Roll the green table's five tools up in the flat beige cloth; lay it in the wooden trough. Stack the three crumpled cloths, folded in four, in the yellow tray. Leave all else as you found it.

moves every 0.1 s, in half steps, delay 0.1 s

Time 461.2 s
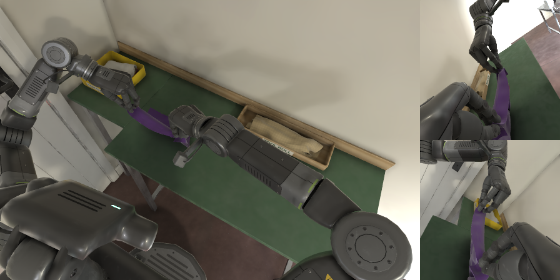C558 R481645351479595524437469571000t513541625i523544624m507554627r490543556l478542551e561596267 L443646373530595494407531520000t515462625i524450626m506446626r490457556l478458551e357654349

R510446464508506506500 L503446467499492489500
R510446464508508506500e508474450 L503446467499492489500
R508446463510506507500e506474449 L503444467499490489500
R508446463510506507500e504476448 L503446467499492489500
R508448463507506508500 L503446467497492490500
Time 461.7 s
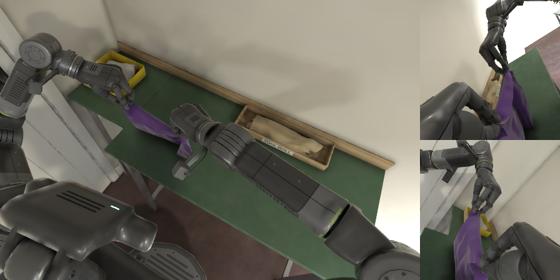C558 R482632343475591532443459572000t513541625i523545624m507554627r490543556l478542551e563590254 L444632366540591495409540513000t515462625i524450626m506446626r490457556l478458551e354650347

R508450466507506508500 L503450470497492490500
R506454469506506505500 L502454471499492492500
R505464476505504504500 L503464477499494492500
R503476482503502502500 L501474483
R504488491 L502486491500498497500
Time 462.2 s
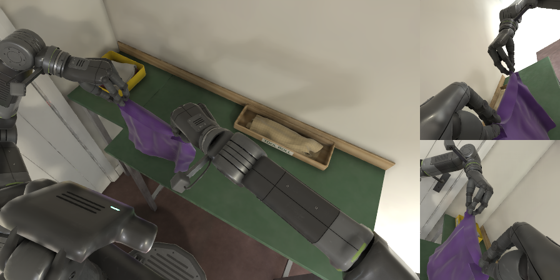C558 R484622337473589538448454572000t513541625i523545624m507554627r490543556l478542551e564588245 L444622360547588496412547507000t515462625i524450626m506446626r490457556l478458551e353648347

R502494494 L501494496
hold
hold
hold
hold
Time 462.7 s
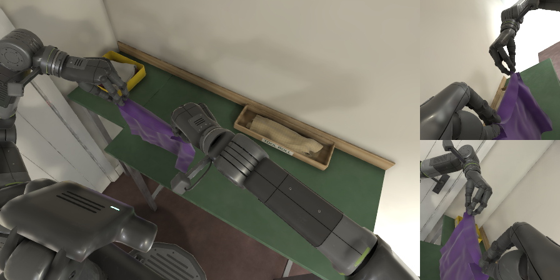C558 R484622336473588538448453572000t513541625i523545624m507554627r490543556l478542551e565588245 L444622359547588496412547507000t515462625i524450626m506446626r490457556l478458551e353648346

hold
hold
hold
hold
hold
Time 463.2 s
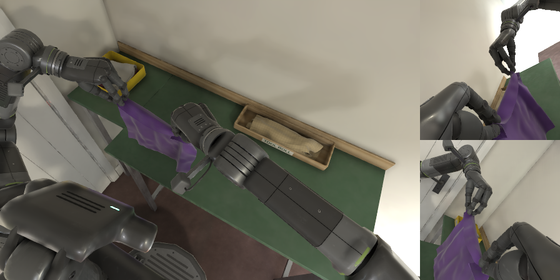C558 R484622336473588538448453572000t513541625i523545624m507554627r490543556l478542551e565588245 L444622359547588496412547507000t515462625i524450626m506446626r490457556l478458551e353648346

hold
hold
hold
hold
hold
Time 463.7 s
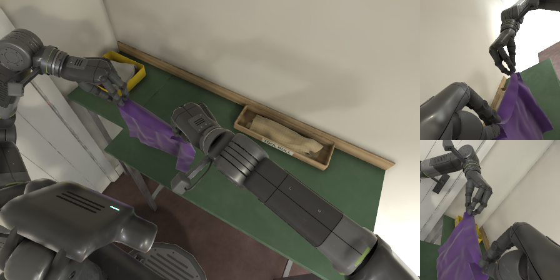C558 R484622336473588538448453572000t513541625i523545624m507554627r490543556l478542551e565588245 L444622360547588496412547507000t515462625i524450626m506446626r490457556l478458551e353648346

hold
hold
hold
hold
hold
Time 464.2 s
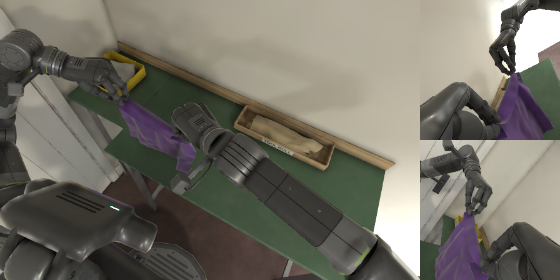C558 R484622336473588538448453572000t513541625i523545624m507554627r490543556l478542551e565588245 L444622359547588496412547507000t515462625i524450626m506446626r490457556l478458551e353648346

hold
hold
hold
hold
hold
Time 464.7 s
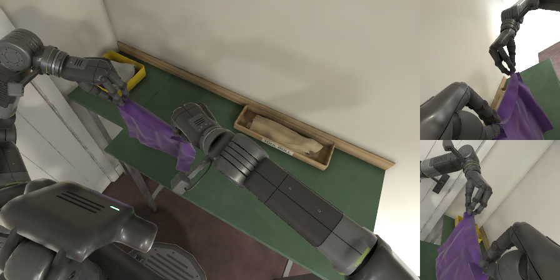C558 R484622336473588538448453572000t513541625i523545624m507554627r490543556l478542551e565588245 L444622359547588496412547507000t515462625i524450626m506446626r490457556l478458551e353648346

hold
hold
hold
hold
hold
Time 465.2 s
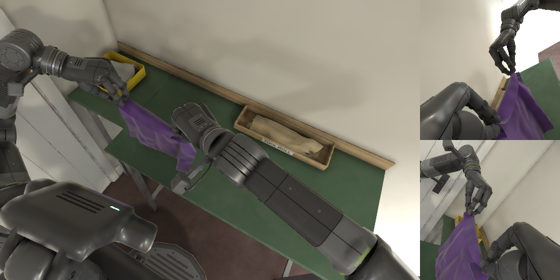C558 R484622336473588538448453572000t513541625i523545624m507554627r490543556l478542551e565588245 L444622359547588496412547507000t515462625i524450626m506446626r490457556l478458551e353648346

hold
hold
R508498496498494499500 L500496497500504500500
R513498493497488498500 L498496499500506500500
R519498492497484498500 L500498500500508500500
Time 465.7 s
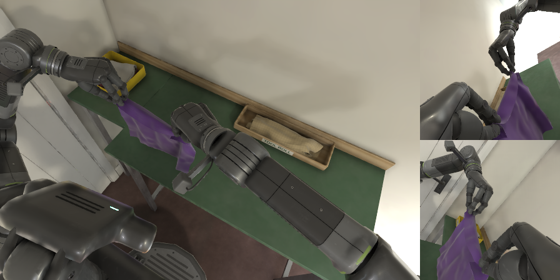C558 R485622336472589536445455570000t513541625i523545624m507554627r490543556l478542551e567592246 L444622360547588495412547509000t515461625i524450626m506448625r490457556l478458551e354648347

R517496491497482498500 L500498500502506501500
R512496491 L498498499502504501500e500496500
hold
L497496498500500500500
hold
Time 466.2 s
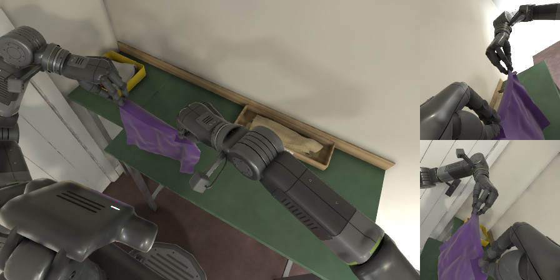C558 R487621335470590532439456566000t513542625i523545624m507555628r490543556l478542551e570597248 L444622360547588494413547512000t515461625i524449626m506448625r490457556l478458551e354648347

hold
hold
hold
hold
hold
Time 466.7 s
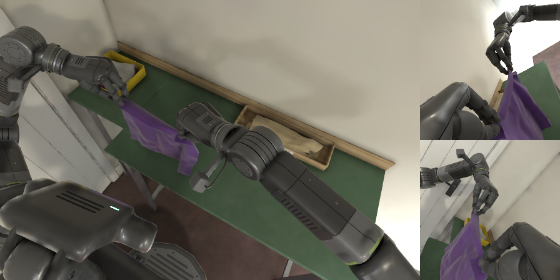C558 R487622335470590532439456566000t513542625i523545624m507555628r490543556l478542551e570597248 L444622360547588494413547512000t515461625i524449626m506448625r490457556l478458551e354648347

R502498497
hold
hold
hold
hold
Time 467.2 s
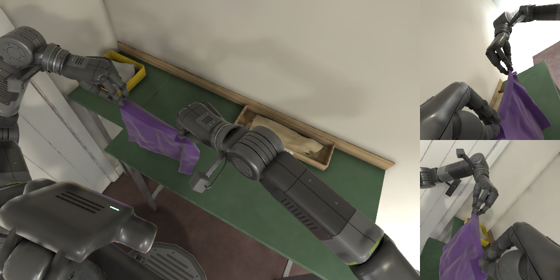C558 R487622335470590532439456566000t513542625i523545624m507555628r490543556l478542551e570597248 L444622360547588494413547512000t515461625i524449626m506448625r490457556l478458551e354648347

hold
hold
hold
hold
hold
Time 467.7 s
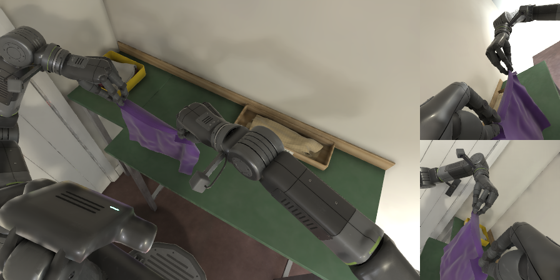C558 R487622335470590532439456566000t513542625i523545624m507555628r490543556l478542551e570597248 L444622360547588494413547512000t515461625i524449626m506448625r490457556l478458551e354648347

hold
hold
hold
hold
hold
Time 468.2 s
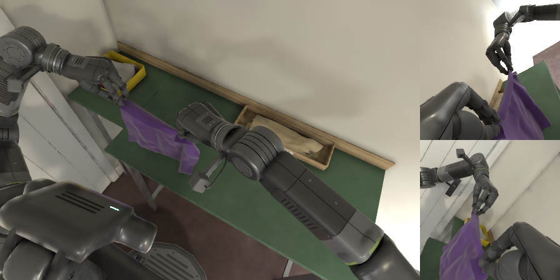C558 R487622335470590532439456566000t513542625i523545624m507555628r490543556l478542551e570597248 L444622360547588494413547512000t515461625i524449626m506448625r490457556l478458551e354648347

hold
hold
R504506501 L500504503
R506514505500504500500 L504514508500500503500
R509526512500506500500 L506524515501500506500
R509532517501506498500e495496506 L510530520502500507500
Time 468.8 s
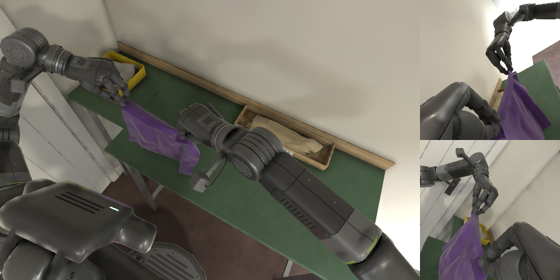C558 R488624337471590533441456567000t513542625i523545624m507555628r490543556l478542551e570598248 L445625361546589493412546512000t515461625i524449626m506448625r490457556l478458551e355649348

R511536521500504497500e495500514 L512534524502498507500
R513534525498502496500e495504519 L512534527502498507500
R515532527495500496500e497508523 L511532529502500507500
R517530528495500496500e499514527 L513530530501500506500
R517528531 L514528531501500506500
